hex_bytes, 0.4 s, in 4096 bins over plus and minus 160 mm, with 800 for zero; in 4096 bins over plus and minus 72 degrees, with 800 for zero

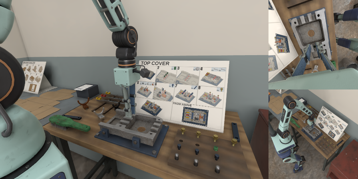R -32 270 491, 0 100 0, -45 0 -89, 22. Base. Camera 360, -2 34 94, 100 6 0

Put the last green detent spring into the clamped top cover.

CE77E47E8800800800D68800800800
